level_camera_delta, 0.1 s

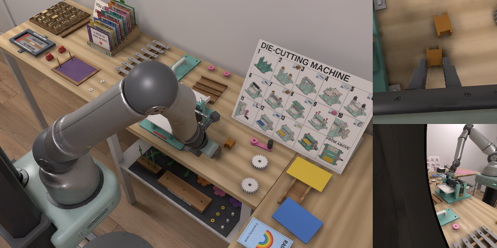R 40 955 741, 35 87 35, 70 0 -71, 25. Camera 981, -4 74 67, 100 5 0

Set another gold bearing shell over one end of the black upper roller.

R500493500500500500492
